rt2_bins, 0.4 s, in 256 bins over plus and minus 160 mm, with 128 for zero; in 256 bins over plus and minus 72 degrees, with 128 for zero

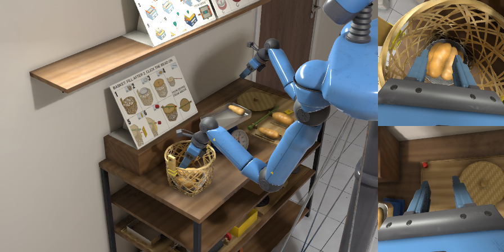R 657 -465 1056, 59 0 -81, 0 -100 0, 45. L 591 185 924, 43 12 -89, 27 -96 0, 49. Base. Camera -333 1556 2140, 47 -71 -53, -83 -55 0

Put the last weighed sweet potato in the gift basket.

0 128 128 128 128 128 128 134 98 93 176 131 120 116 147 128 128 128
